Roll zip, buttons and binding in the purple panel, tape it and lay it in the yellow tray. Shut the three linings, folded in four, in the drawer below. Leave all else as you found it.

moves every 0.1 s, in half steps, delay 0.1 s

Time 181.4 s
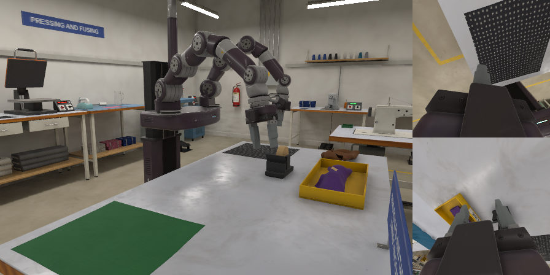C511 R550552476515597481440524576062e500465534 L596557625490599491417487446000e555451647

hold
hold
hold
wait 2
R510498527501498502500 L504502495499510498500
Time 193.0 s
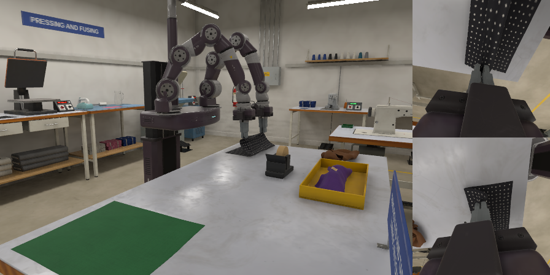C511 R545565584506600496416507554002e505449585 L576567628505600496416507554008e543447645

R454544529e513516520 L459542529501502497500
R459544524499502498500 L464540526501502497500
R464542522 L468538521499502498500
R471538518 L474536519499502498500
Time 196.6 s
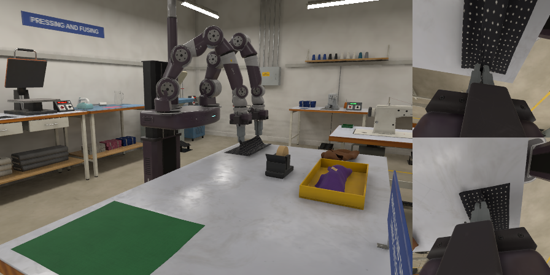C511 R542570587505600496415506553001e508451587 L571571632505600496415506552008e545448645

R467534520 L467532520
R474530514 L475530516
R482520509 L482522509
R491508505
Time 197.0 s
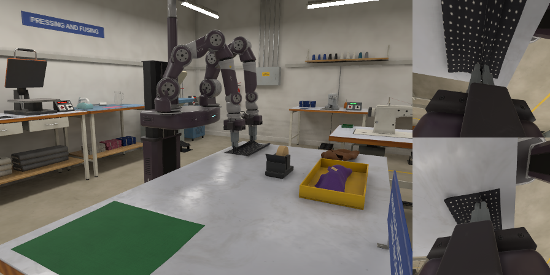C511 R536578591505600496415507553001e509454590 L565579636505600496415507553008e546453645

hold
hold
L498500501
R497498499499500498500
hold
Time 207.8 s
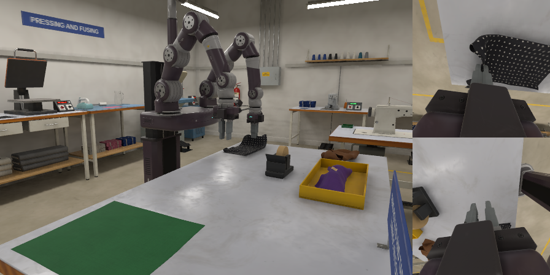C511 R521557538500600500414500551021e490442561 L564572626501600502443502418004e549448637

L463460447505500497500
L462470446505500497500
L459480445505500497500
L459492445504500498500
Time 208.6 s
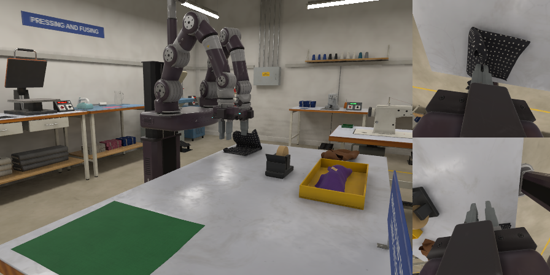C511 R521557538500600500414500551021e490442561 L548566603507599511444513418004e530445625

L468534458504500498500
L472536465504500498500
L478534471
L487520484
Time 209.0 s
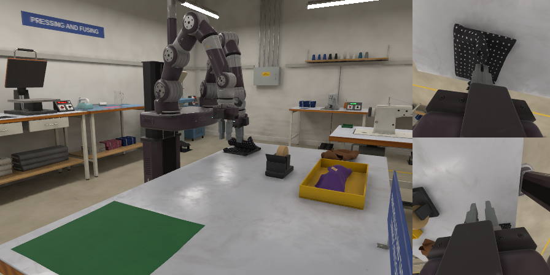C511 R521557538500600500414500551021e490442561 L542573594509599514444517419004e526452614

L495506498499500498500
L499500503
hold
hold
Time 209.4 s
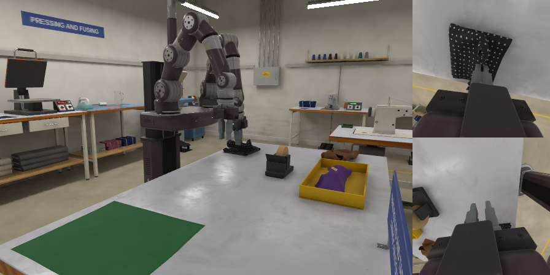C511 R521557538500600500414500551021e490442561 L541575592510599514444517419004e525454611

hold
hold
L502498504
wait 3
L495512496504500498500
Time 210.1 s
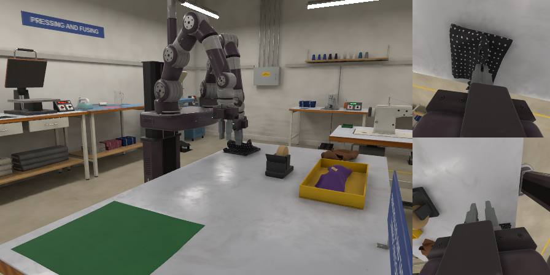C511 R521557538500600500414500551021e490442561 L541575592510599514444517419004e526454611

L491524491507500496500
L491526491
L495522496501502497510
L496514497
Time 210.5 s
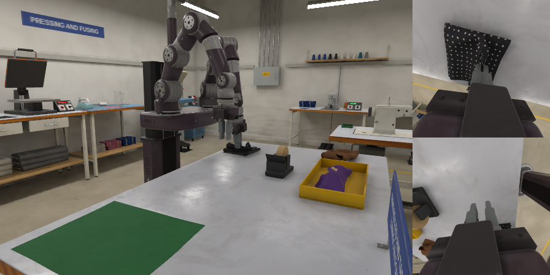C511 R521557538500600500414500551021e490442561 L540579591511598517444520420004e525458607

L495504496500500500518
L495500496
L495500496
L491504491
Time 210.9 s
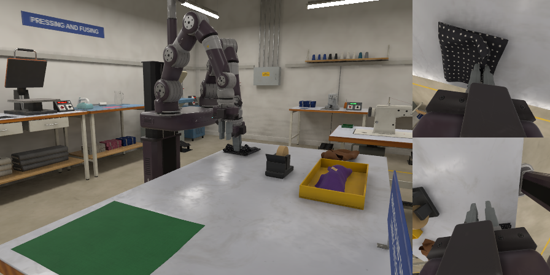C511 R521557538500600500414500551021e490442561 L539581589512598517444521420022e524460605

L486508483
L483506477
L481498476
L483482482
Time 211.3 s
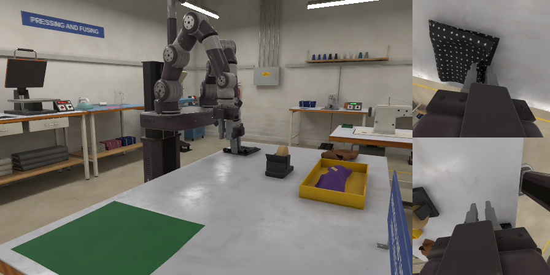C511 R521557538500600500414500551021e490442561 L536583586512598518444521420022e522462603

L488464486
L494446494
L497438499
L499458503
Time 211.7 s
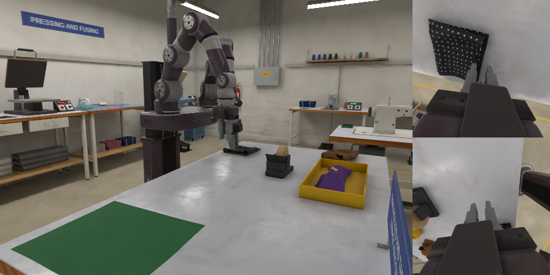C511 R521557538500600500414500551021e490442561 L534576582512598517444521420022e519458606

hold
hold
hold
B501499500
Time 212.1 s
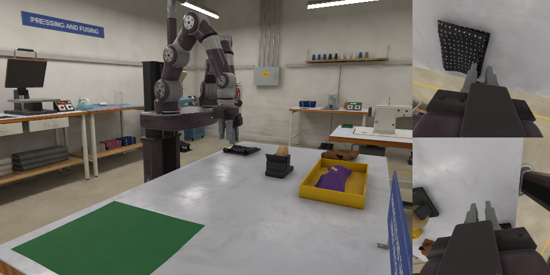C511 R521557538500600500414500551021e490442561 L534571582512598517444521420022e519455608

B507493501
B518484502
B527476502
B528474502
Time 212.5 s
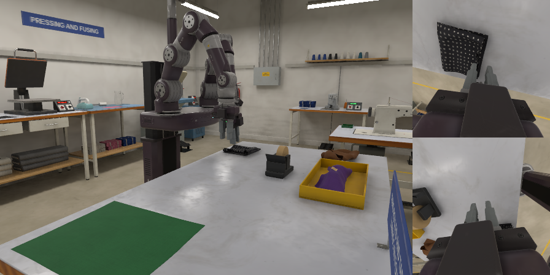C511 R522556535501600499414501551021e491442556 L535570579512598517444520419022e520455604

B523479502
B511489501
hold
hold
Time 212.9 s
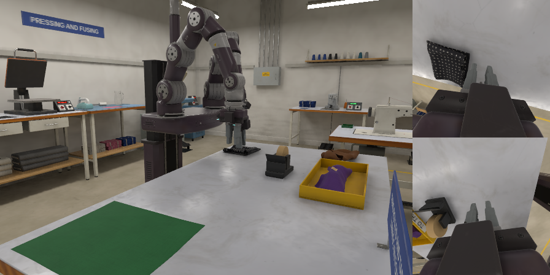C511 R527558520500600501414500551021e495441544 L540571564511598518445522419022e524455592

hold
hold
hold
hold
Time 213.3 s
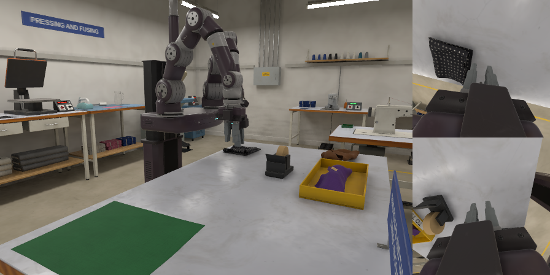C511 R526557523500600500414501551021e495442544 L539570567512598517445521419022e524455592

hold
hold
R509496491498502496500 L516488501501510497500
R521496475495502496500 L536478495502522495500
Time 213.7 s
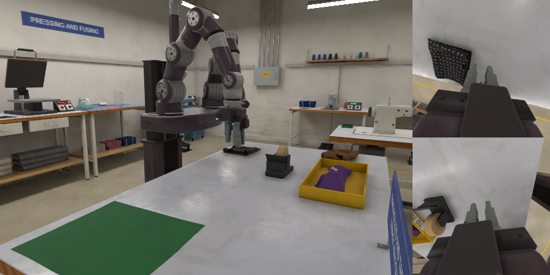C511 R526557522500600500414501551021e495442544 L539571566512598517445521419022e524455592

R526494468495502496500 L543472496501526493500
R525494471495504494500 L541472496500526491500
R524492472495504494500 L541474496500526491500
R523490470495504494500 L546476496501528493500
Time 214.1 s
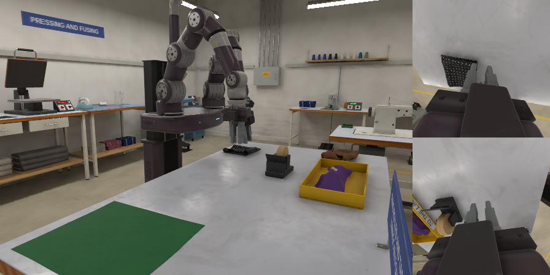C511 R531556516504600497415505553021e496443542 L548565564519597515432524430022e525452595

R524492469495504494500 L550482492501528493500
R528494467494504492532 L553486488500528491508
R529492464494504492500 L554490487500530491500
R529492464494502492500 L555492489500530491500
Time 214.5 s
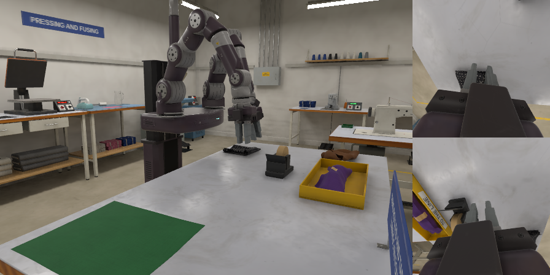C511 R537555508509599493417511555031e497444540 L558561562527596511421529446022e528451597

R529492464494502492500 L556496486502530490500
R531492464494504492500 L558500485501532488500
R532494463494506492500 L560502484499534489500
R532496463494504492500 L560502484500534491500
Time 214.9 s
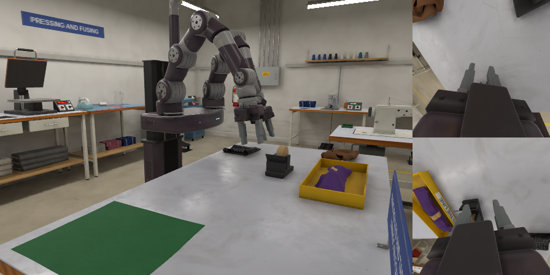C511 R544554500514598489419518556053e499446537 L571561559536593504412535467030e533453597

R532496463493504490500 L560504482500534491500
R532498463493504490500 L560504482499534489500
R532500463494504492500 L560504482501534488500
R532500463494504492500 L559504483501532488500
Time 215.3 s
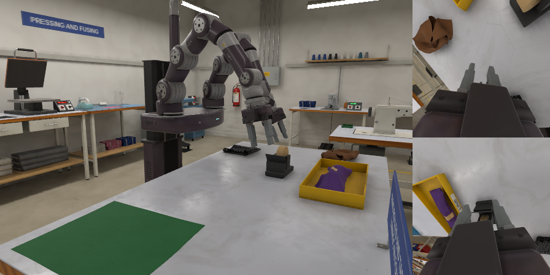C511 R551553491520597483422526558053e502450533 L585562555541591494409541490030e539455597

R532502463494504492500 L558504481499532489500
R531504465494504492500 L556504482500532491500
R532504467494504492500 L556504482500532491500
R531504468494504492500 L554504483499532489500
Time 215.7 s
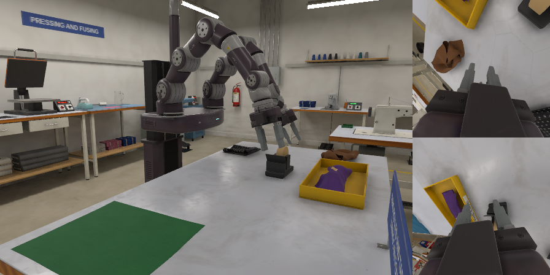C511 R559554482524595479426532559053e505454529 L597563550545588484413547513030e545459597

R529506469494504492500 L551504485500530491500
R527506470494504492500 L551502485500528491500
R528506472494504492500 L551502485500528491500
R528506472494504492500 L546504485498528492500
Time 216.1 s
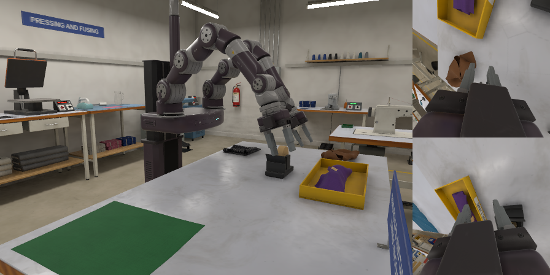C511 R565556475529592474430538560053e508460526 L609565546546585474421553532030e552464598

R526506473495502494500 L544504486499528494500
R525506475495502494500 L543502487499526494500
R522506477495504494500 L540502486499524494500
R520504478496502493500 L536500488501522493500
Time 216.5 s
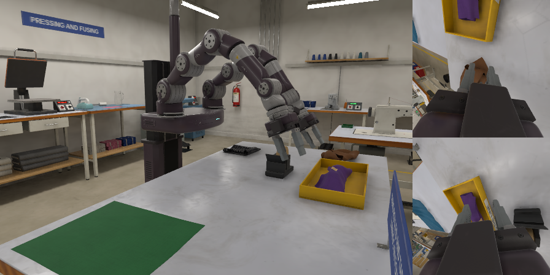C511 R572558468532590470433544560053e511465523 L619566543544583465433556548030e559468599

R515502485497502495500 L525498491500518496500
R506498495 L512498496
hold
hold
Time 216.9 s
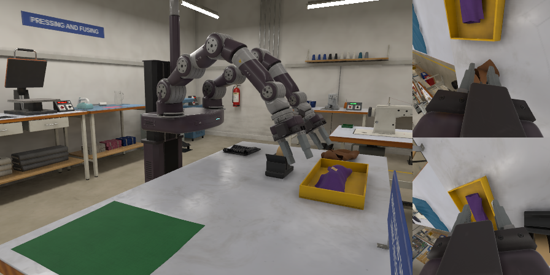C511 R575559464534588468435547560053e513468521 L625566540543581460441559555030e562472600

hold
hold
hold
L496498502
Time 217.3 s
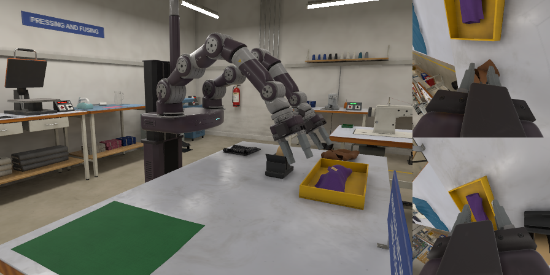C511 R575559465535588468435547560053e513468522 L625566541543581460441559555030e562472600

hold
hold
hold
B500499505
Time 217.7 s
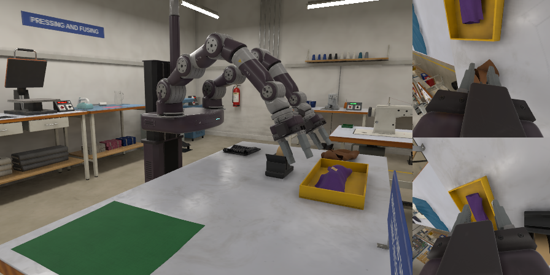C511 R575559465535588468435547560053e513468522 L625566541543581460441559555030e562472600

B499498519
B498496537
B498495550
B498494554
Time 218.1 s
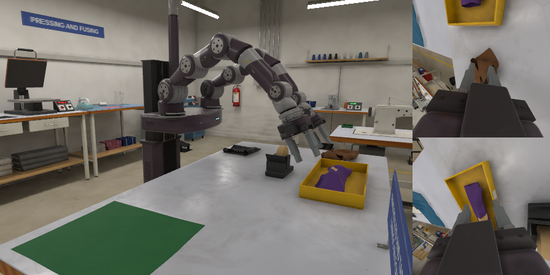C511 R585559472537588471431547555053e517468523 L629566552546581463437559550030e562472604

B498495549
B498496536
B499498517
hold
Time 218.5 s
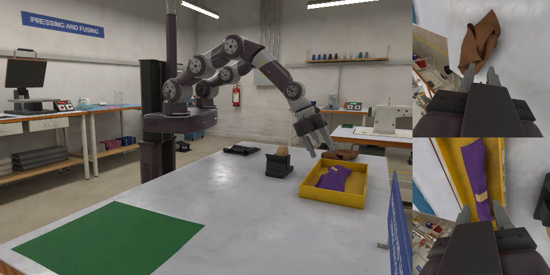C511 R601559487540588476424547546053e528468529 L634566571550581469431559542030e561472616

hold
hold
R499498502
hold
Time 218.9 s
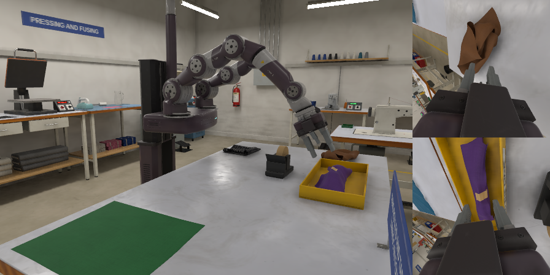C511 R601559486540588476424547546053e528468529 L634566571550581469431559542030e561472616

hold
R512516490500500500503
R527536480
R529546479
R525550485
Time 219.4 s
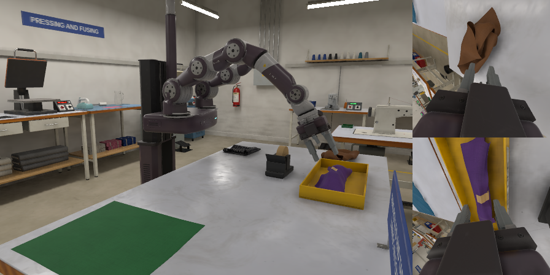C511 R604563484540588476424547546056e531474528 L634566571550581469431559542030e561472616

R520546488
R512540492
R507530496
R506520498500500500494
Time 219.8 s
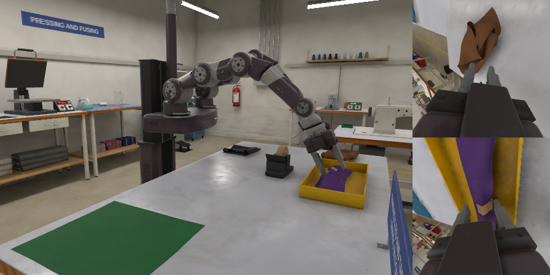C511 R609574481540588476424547546056e535485525 L634566571550581469431559542030e561472616

R506508498
R506502498499500498497
R502494499500500500500
R498490501501500504496
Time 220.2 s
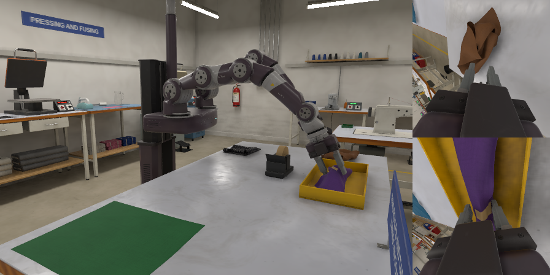C511 R611577480540588476424547546046e536489524 L634566571550581469431559542030e561472616

R499488502504500505500
R499490502504500505500
R498492501501500504500
R499496502501500502500
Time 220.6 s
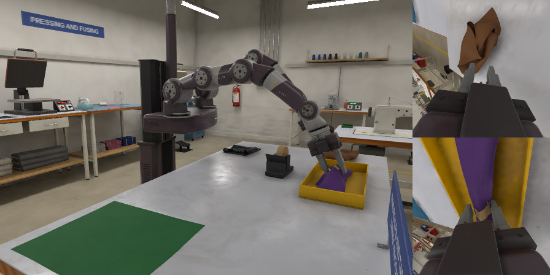C511 R611575480537590478423543547042e536490524 L634566571550581469431559542030e561472616

hold
hold
hold
hold
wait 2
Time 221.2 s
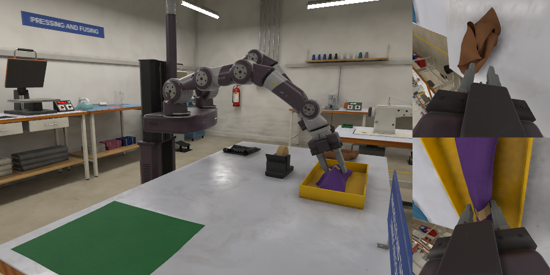C511 R611575480536591478422542547042e536491524 L634566571550581469431559542030e561472616

hold
R495498504499500498504
R493500506497500497500
R493504506497500497500
R497506503499500496496
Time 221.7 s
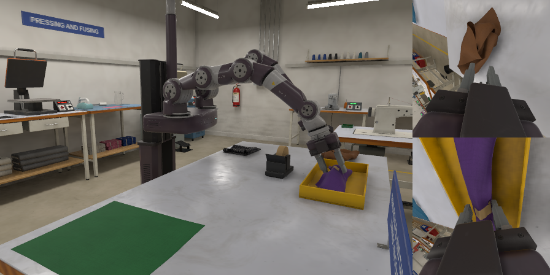C511 R610575481538590477423544546046e536489524 L634566571550581469431559542030e561472616

R500504500
R502500499500500500496
R502496499501500504500
R501494502505500509496
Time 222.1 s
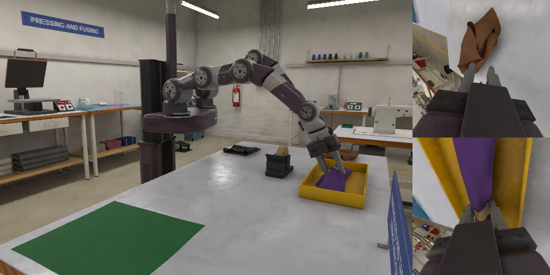C511 R611577480538590477423544546038e536490524 L634566571550581469431559542030e561472616

R499494502508500512500
R497496503508500514496
hold
R497498503501500504496
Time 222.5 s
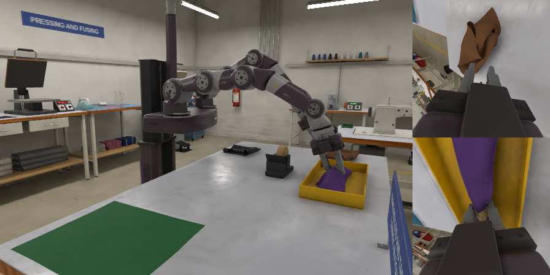C511 R611576480530594482420535548030e537496524 L634566571550581469431559542030e561472616

R497496503500500500500
R497498503500500500496
hold
R499498502
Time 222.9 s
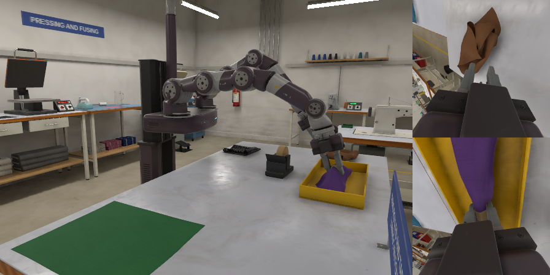C511 R611576480529594482419534549026e538497523 L634566571550581469431559542030e561472616

hold
R499498502500500500496
R497498503500500500514
R497496503
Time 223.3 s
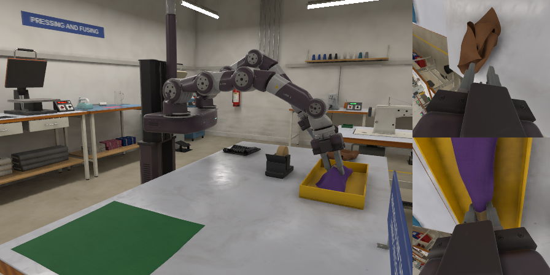C511 R611576480529594482419534549026e538497524 L634566571550581469431559542030e561472616

R497494503499500498517
R495490504499500496500
R491482505496500493500
R484468509492500488500
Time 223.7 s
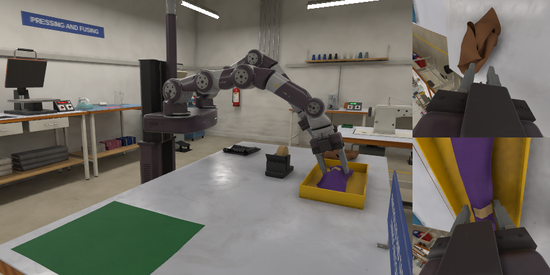C511 R610575481531593482420536548056e537495524 L634566571550581469431559542030e561472616

R479454514489500482500
R470448519485500477500
R467454522485500477503
R470470519489500482500
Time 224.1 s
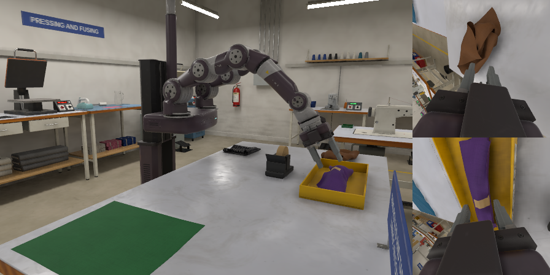C511 R605566483544586473427552544056e532477527 L634566571550581469431559542030e561472616

R479484512492500488500
R482488511493500490500e480490512 Le502502499
R482490511493500490500e468506520 Le504504499
R483492513495500491500e468516520 Le502502499
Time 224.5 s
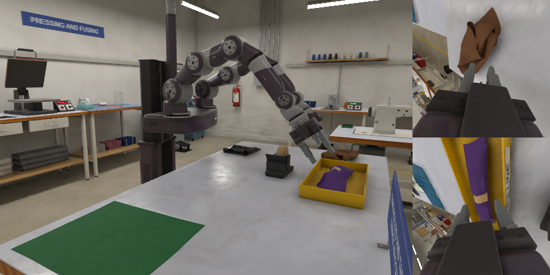C511 R601562486553579468432562540059e527469530 L634567571550581469431559542030e561472616

R486496510e484510511
Re501504502
hold
hold
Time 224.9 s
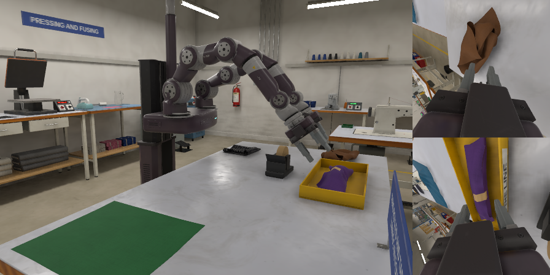C511 R599561487555577467434564539059e522470532 L634566571550581469431559542030e561472616

hold
hold
R497498503
hold
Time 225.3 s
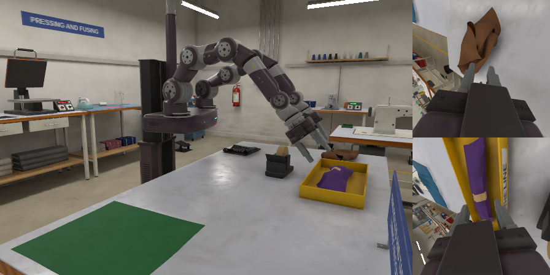C511 R599561487555577467434564540059e522470532 L634566571550581469431559542030e561472616

hold
R509498495504500505486e523490485 Le500504500
R514500492507500509500e535488477 Le502504501
R514504492507498510500e524504483
